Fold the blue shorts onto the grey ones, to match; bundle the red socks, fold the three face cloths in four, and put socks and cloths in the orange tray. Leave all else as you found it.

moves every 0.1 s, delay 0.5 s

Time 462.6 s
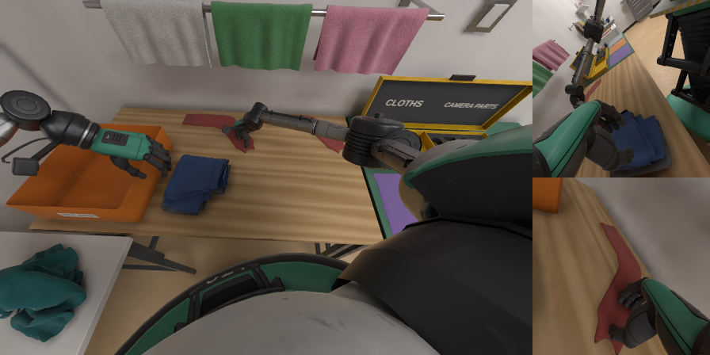C557 R481637385500600501448499585040t515520624i521575626m504574625r487575621l473576609e559566315 L429596315504600501401504485040t515481624i521426625m504426625r487425622l472424609e382547233 E478554

R522502488i499498499
R522502488499498500500
R523502488499498500500m499500500
R524502488499498500500
R524502487499498500500
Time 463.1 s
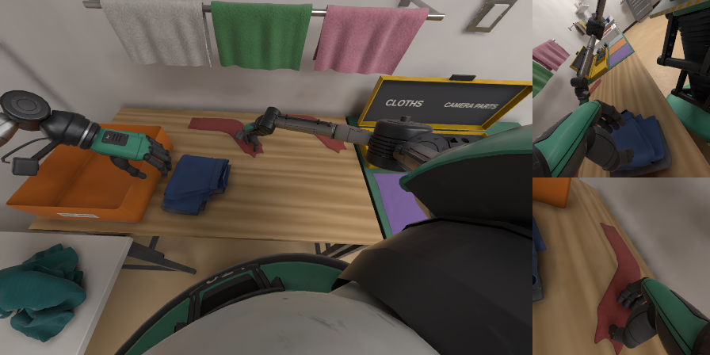C557 R491637379500600501445499584039t515520624i522574626m505574625r487575621l473576609e572565313 L429596315504600501401504485040t515481624i521426625m504426625r487425622l472424609e382547233 E478554

R524502487
R524502487499498500500i499500500
R525502487499498499500m500499501
R525502487500498499500i500501501
R525502487500497500500t499499500
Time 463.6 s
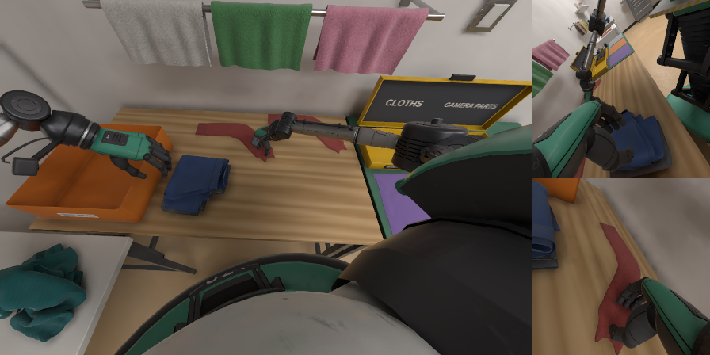C557 R502637373500600501442499582039t515520624i521573625m504574625r487575621l473576609e584563308 L429596315504600501401504485040t515481624i521426625m504426625r487425622l472424609e382547233 E478554

R526502487499497500500
R526502488
R525502488499498500500t500499500
R525502487499497500500
R526502487t501500500m500500499
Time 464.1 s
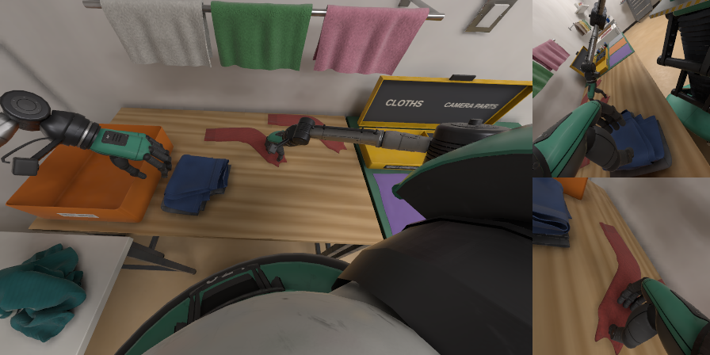C557 R514637367500600502439499579039t515520624i521575626m504574626r487575621l473576609e596558303 L429596315504600501401504485040t515481624i521426625m504426625r487425622l472424609e382547233 E478554

R526502488499498499500
R525502488499498500500i500499499
R525502489499498500500m500501500
R524502489499498499500
R524502489499498499500t499500500i500499500
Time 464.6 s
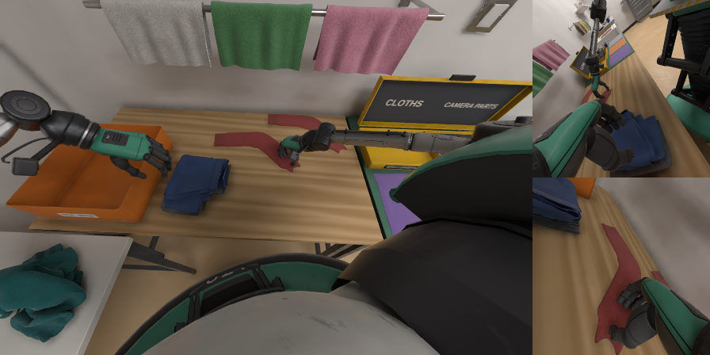C557 R527637360500600501436499577040t515519624i521575626m504574626r487575621l473576609e605552297 L429596315504600501401504485040t515481624i521426625m504426625r487425622l472424609e382547233 E478554

R523501489499498500500
R523502490499498500500
R523502490500498500500
R522502490500498500500
R521502490
